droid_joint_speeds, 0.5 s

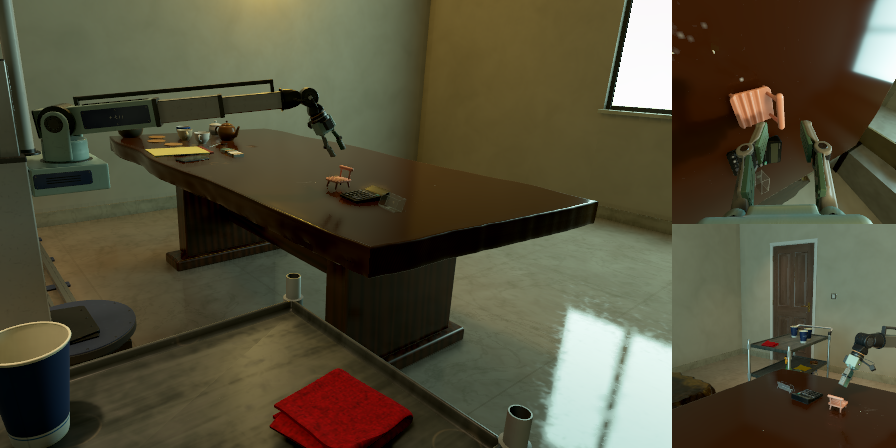R joints 26 97 199 191 -1 -66 68, 912 -423 903, 45 -24 -86, 88 -1 47, 42. Torso joints 510. Base. Camera -293 -1881 1200, 61 73 -30, 78 -63 4

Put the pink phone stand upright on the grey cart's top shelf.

[0.02, -0.07, 0.011, 0.011, 0.01, 0.07, -0.02, 0.56, 0.000, 0.000, 0.000, 0.000]
